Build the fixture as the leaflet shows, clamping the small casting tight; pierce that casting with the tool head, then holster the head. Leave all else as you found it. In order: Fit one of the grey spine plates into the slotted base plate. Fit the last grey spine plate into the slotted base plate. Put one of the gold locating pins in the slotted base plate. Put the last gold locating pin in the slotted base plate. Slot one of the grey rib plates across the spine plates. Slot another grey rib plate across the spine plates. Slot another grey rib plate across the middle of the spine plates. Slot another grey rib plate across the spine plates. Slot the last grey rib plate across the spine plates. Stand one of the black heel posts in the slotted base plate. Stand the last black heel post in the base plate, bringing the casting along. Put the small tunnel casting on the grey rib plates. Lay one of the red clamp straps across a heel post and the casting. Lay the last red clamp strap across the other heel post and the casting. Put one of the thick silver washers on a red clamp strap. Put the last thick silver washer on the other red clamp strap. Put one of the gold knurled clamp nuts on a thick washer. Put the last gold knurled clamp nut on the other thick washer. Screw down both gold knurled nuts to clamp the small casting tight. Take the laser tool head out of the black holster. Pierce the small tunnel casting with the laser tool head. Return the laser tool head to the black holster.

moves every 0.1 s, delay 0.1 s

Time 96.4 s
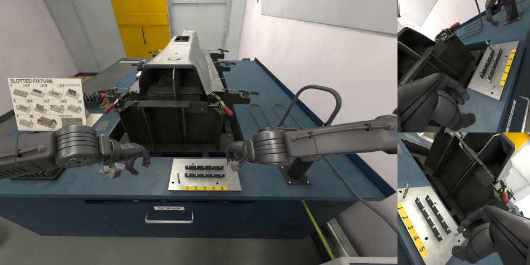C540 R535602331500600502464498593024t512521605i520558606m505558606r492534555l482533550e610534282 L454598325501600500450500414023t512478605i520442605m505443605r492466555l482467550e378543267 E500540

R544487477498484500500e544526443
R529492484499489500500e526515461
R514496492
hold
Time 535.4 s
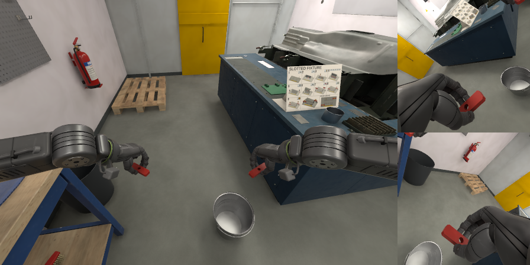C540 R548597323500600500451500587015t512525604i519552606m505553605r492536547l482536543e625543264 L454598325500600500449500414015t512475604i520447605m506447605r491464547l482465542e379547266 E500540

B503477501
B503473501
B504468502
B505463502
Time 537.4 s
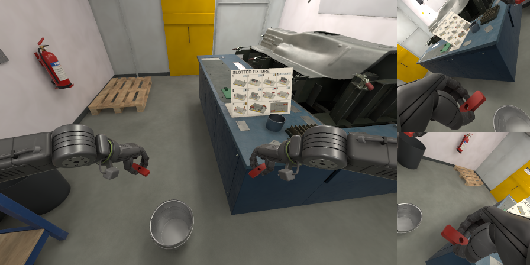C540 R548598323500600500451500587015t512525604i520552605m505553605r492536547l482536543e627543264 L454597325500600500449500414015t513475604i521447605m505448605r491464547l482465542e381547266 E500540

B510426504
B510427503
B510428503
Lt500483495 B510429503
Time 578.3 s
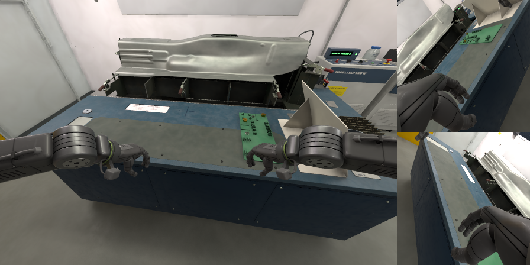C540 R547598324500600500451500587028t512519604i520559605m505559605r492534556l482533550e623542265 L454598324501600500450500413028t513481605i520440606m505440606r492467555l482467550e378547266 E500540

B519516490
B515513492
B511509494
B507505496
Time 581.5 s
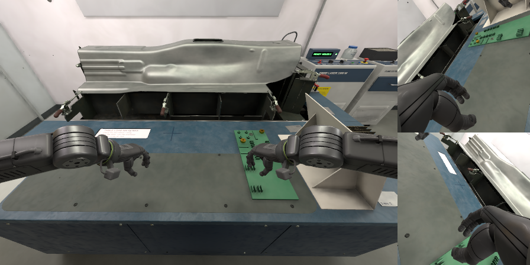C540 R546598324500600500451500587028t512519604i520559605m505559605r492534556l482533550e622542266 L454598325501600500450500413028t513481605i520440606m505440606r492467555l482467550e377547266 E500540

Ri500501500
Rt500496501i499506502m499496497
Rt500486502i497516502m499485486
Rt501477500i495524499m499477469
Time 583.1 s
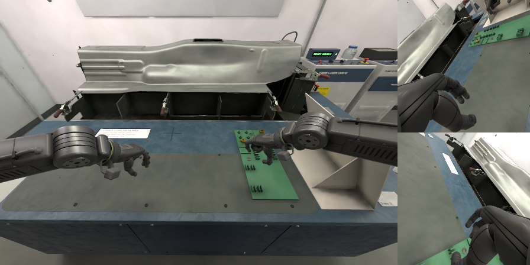C540 R553602343500600499438501579028t513512592i513568592m506537562r492534556l482533550e618542273 L454598325501600500450500413028t513481605i520440606m505440606r492467555l482467550e377547266 E500540

R520514560502487500500t500502499i500498499
R519517558502488500500i500499500
R517525551502490500500t500502500i500497500
R513534541501492500500
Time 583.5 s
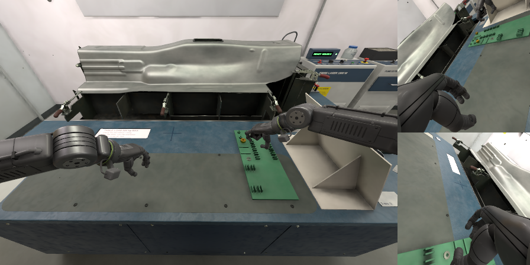C540 R559608363500600499428500569022t513515591i514563592m506537562r492534556l482533550e611547285 L454598325501600500450500413028t513481605i520440606m505440606r492467555l482467550e377547266 E500540

R509542526501494500500
R505547514i500497499e485528516
R502546505t500499500i500499500e489523510
R501539500t500501499i500498499
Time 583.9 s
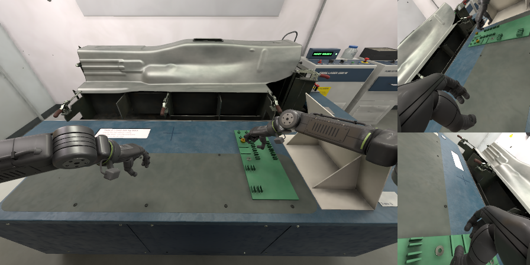C540 R562623370500600499424500565018t514518591i514559591m506537562r492534556l482533550e605556291 L454598324501600500450500413028t513481605i520440606m505440606r492467555l482467550e377547266 E500540

R500524499t500501500i500501500
R500512498
hold
hold
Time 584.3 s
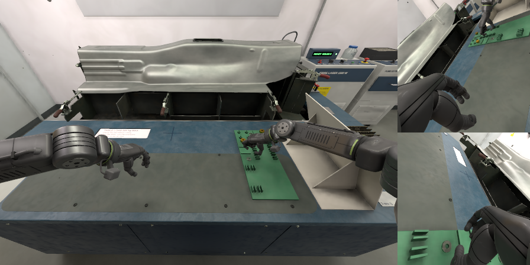C540 R562630370500600500424500565017t514519591i514560591m506537562r492534556l482533550e604560292 L454598324501600500450500413028t513481605i520440606m505440606r492467555l482467550e377547266 E500540

R500499499
hold
hold
hold
R499499499
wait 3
R500510499
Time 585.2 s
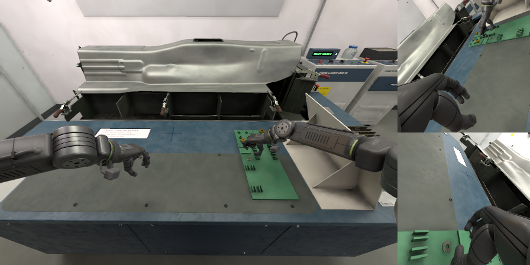C540 R562630370500600500424500565017t514519591i514560591m506537562r492534556l482533550e604559292 L454598324501600500450500413028t513481605i520440606m505440606r492467555l482467550e377547266 E500540

R501521499
R501527499
R500526498
R500523498
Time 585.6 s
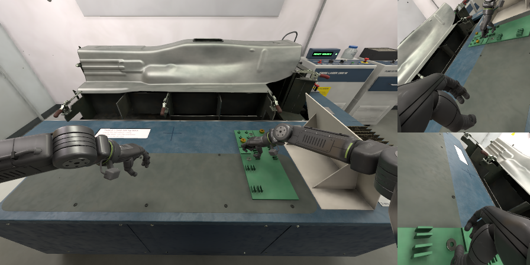C540 R562636371500600500424500565017t514519591i514560591m506537562r492534556l482533550e603564292 L454598324501600500450500413028t513481605i520440606m505440606r492467555l482467550e377547266 E500540

R500521498
R500514499
hold
hold
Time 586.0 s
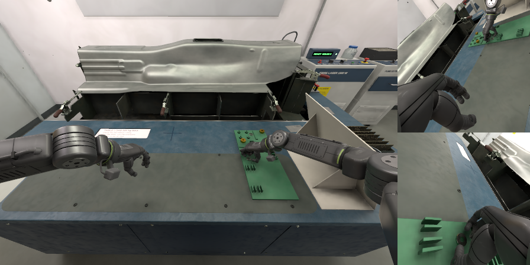C540 R562643370500600500424500565017t514519591i514560591m506537562r492534556l482533550e601568293 L454598324501600500450500413028t513481605i520440606m505440606r492467555l482467550e377547266 E500540

hold
Rt501505500i501496501
hold
Ri500495501
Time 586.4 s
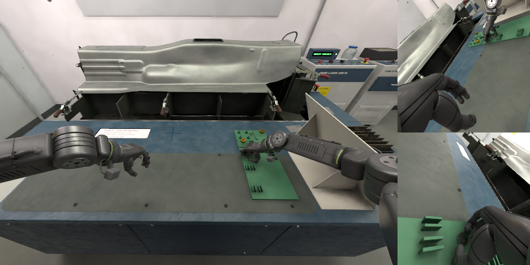C540 R562643370500600500424500565012t514522591i515557591m506537562r492534556l482533550e602568293 L454598325501600500450500413028t513481605i520440606m505440606r492467555l482467550e377547266 E500540

Ri500495500
Rt500501500i500495500
Rt500499500i500500501
Rt500500499i500499499r500500499l500500499
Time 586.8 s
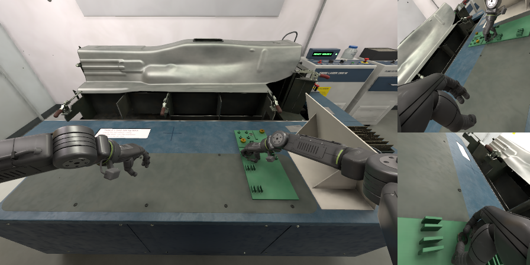C540 R562643370500600500424500565010t514523591i515553592m506537562r492534556l482533550e602568293 L454598325501600500450500413028t513481605i520440606m505440606r492467555l482467550e377547266 E500540

Rt500502498i500497498m500500497r500500497l500500498
hold
Rt500504499i500496499l500500498
Rm500500497r500500498l500500498
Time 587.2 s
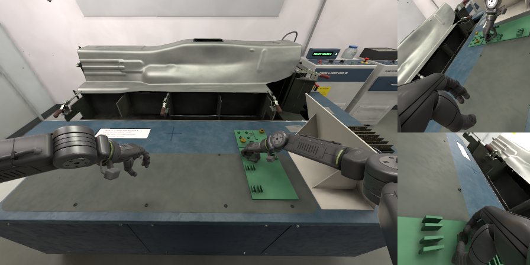C540 R562643370500600500424500565009t514524590i515553591m506537559r492534553l482533548e602568293 L454598324501600500450500413028t513481605i520440606m505440606r492467555l482467550e377547266 E500540

Rr500500498
Rm500500497r500500498l500500498
Rm500500497r500500498
hold
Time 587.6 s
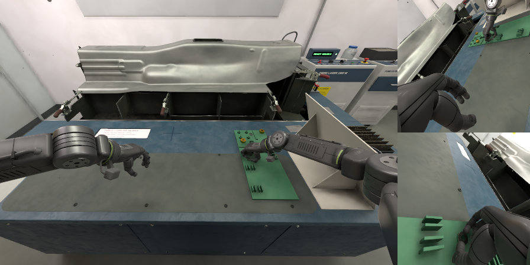C540 R562643370500600500424500565009t514524590i515553591m506537556r492534551l482533546e602568293 L454598325501600500450500413028t513481605i520440606m505440606r492467555l482467550e377547266 E500540

R500498499r500501498l500501499
R500494499
R500485499
R500477500e503485500
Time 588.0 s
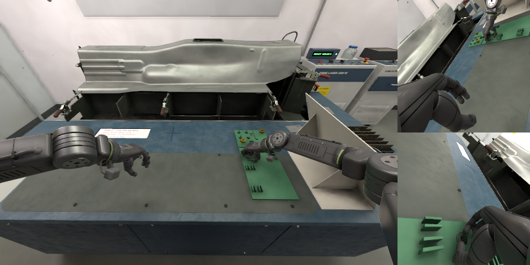C540 R562641370500600500424500565008t514524590i515553591m506537554r492535549l482534545e602567292 L454598324501600500450500413028t513481605i520440606m505440606r492467555l482467550e377547266 E500540

R499474502500504500500
R499476504500508500500
R498483507500513500500
R498490509500516500500
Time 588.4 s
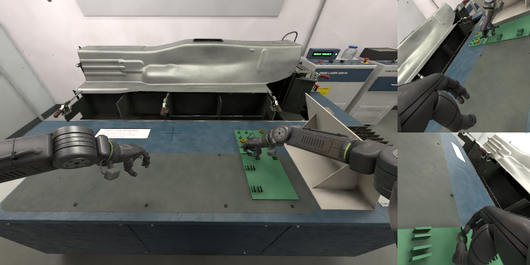C540 R562634372500600500430500571008t514524590i515553591m506537554r492535549l482534545e603561293 L454598324501600500450500413028t513481605i520440606m505440606r492467555l482467550e377547266 E500540

R498495510500518500500
R498498510500519500500
R498499510500520500500
R498500510500519500500
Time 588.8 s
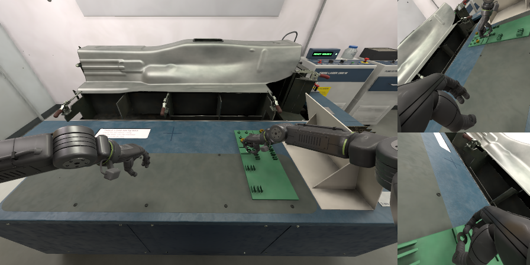C540 R561633376500600500447500585008t514524590i515553591m506537554r492535549l482534545e600556295 L454598324501600500450500413028t513481605i520440606m505440606r492467555l482467550e377547266 E500540

R498502509500517500500e487493510
R498504507501514500500e489499509
R499508505501510500500e492504506
R499512503501507500500t501504499i501495499r500501499l500500499e491507505
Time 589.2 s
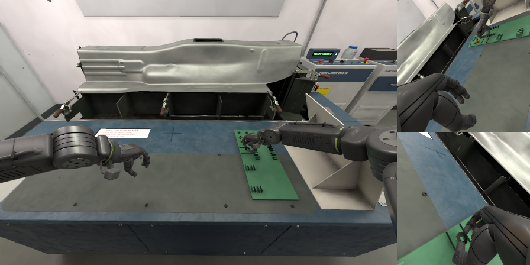C540 R560634379500600500463500593008t514524590i515553591m506537554r492535549l482534545e597554298 L454598324501600500450500413028t513481605i520440606m505440606r492467555l482467550e377547266 E500540

R500516502500504499500e494514503
R500517501e496519502
R500513499500501500500e499517500
hold
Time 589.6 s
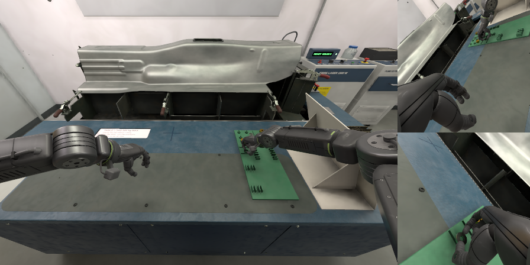C540 R560640379500600500466500594008t515524591i515552592m506537554r492536548l482534544e596559299 L454598324501600500450500413028t513481605i520440606m505440606r492467555l482467550e377547266 E500540

hold
hold
hold
R500500499
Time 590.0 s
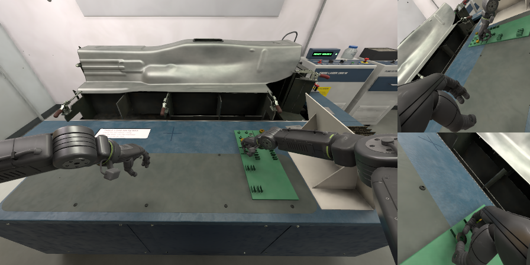C540 R560640379500600500466500594008t515524591i515552592m506537554r492536548l482534544e596560298 L454598324501600500450500413028t513481605i520440606m505440606r492467555l482467550e377547266 E500540

hold
Rt500502499i500498499
Rt499500500i500500501
Rt500499500i500501500
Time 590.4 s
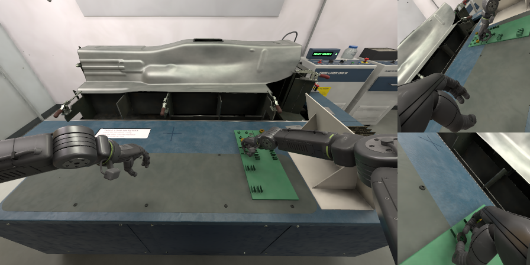C540 R560641379500600500466500594008t515524591i515553592m506537554r492536548l482534544e596560298 L454598324501600500450500413028t513481605i520440606m505440606r492467555l482467550e377547266 E500540

Rt500498500i500502500
Rt500497500i500503500
Rt500496500i500506500m500500501r500500501l500500501
Rt500498500i499505499m500499504r500498503
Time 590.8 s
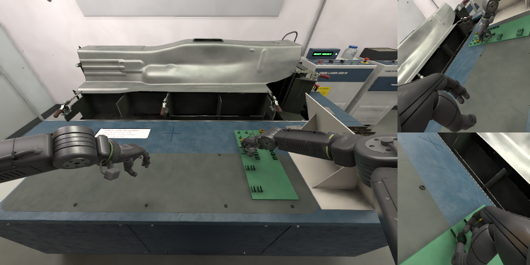C540 R560641379500600500466500594013t514521591i515556592m506537555r492536548l482534544e596560298 L454598324501600500450500413028t513481605i520440606m505440606r492467555l482467550e377547266 E500540

Ri499503499m500500505l501499504
Rm500500505r500498503
Rm500500504r500499503l500500503
Rr500500502l500500502
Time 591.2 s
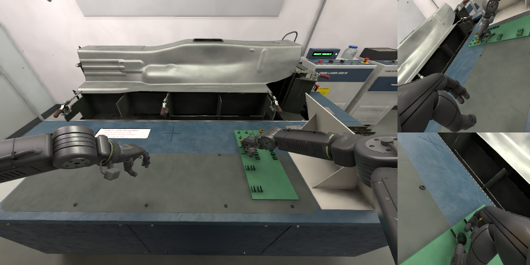C540 R560641379500600500466500594015t514520591i514559591m506536561r492533552l482533548e596560298 L454598324501600500450500413028t513481605i520440606m505440606r492467555l482467550e377547266 E500540

Rr500500502
Rr500500502l500500501
Rl500500501
Rr500501502l500499501
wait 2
R500502498
R499504498
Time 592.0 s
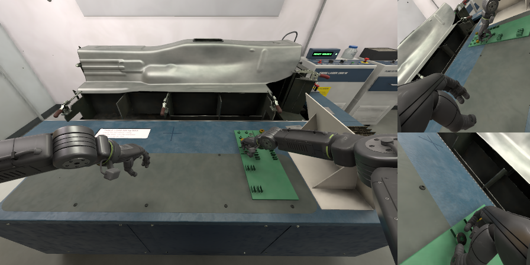C540 R560641379500600500466500594015t514520591i514559591m506536562r492534556l482533550e596560298 L454598324501600500450500413028t513481605i520440606m505440606r492467555l482467550e377547266 E500540

hold
hold
R500500499
hold
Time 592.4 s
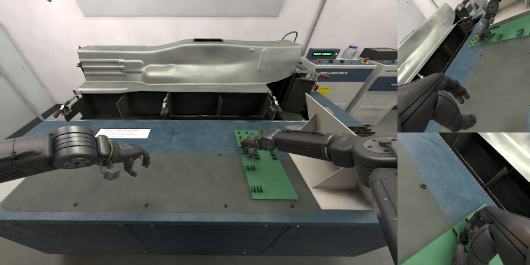C540 R560642379500600500466500594015t514520591i514559591m506536562r492534556l482532550e595560299 L454598324501600500450500413028t513481605i520440606m505440606r492467555l482467550e377547266 E500540

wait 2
Rt500505500i500495500
hold
Ri500495500
Ri500495500
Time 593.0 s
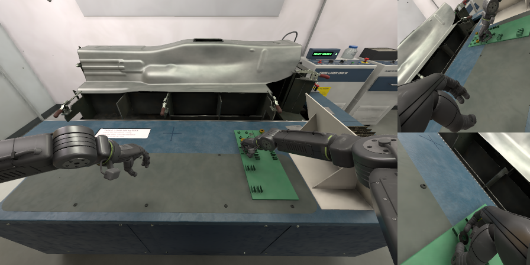C540 R560642379500600500466500594009t514524591i514555592m506536562r492534556l482532550e595560299 L454598324501600500450500413028t513481605i520440606m505440606r492467555l482467550e377547266 E500540

Rt500499499i500498499r500500499
Rt500502498i501497498m500500498r500500497l501501498
Rm500500497
Rt501505499i501496499l501500498
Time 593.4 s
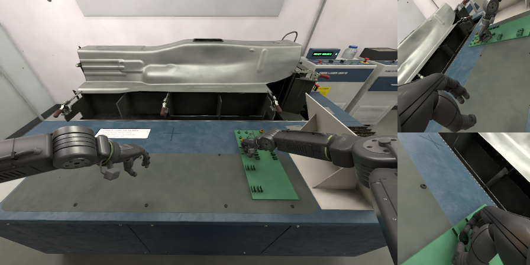C540 R560642379500600500466500594009t514523590i515553591m506536561r492534554l482533549e595560299 L454598324501600500450500413028t513481605i520440606m505440606r492467555l482467550e377547266 E500540

Rm500500497r499500498l500500498
Rr499500498l500500498
Ri500495498m500500497r500500498l500500498
Rt500504498r500500498l500500498
